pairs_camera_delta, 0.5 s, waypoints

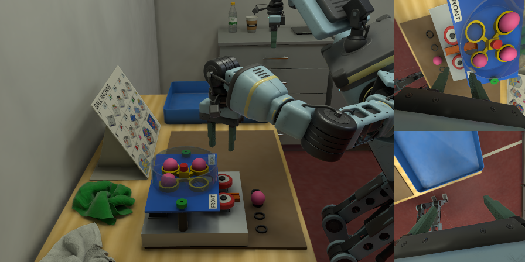R 336 -392 1840, 3 91 42, 16 -42 89, 110. L 68 36 1145, 2 90 43, -88 -18 44, 46. Base. Camera 728, -3 -90 -42

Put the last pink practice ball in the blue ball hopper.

R: position x=+0 y=+0 z=+0 | L: position x=+107 y=+113 z=+45 rotation rx=-0.7 ry=-22.6 rz=-10.9 | base forward=+0 left=+0 turn_left=+0.0
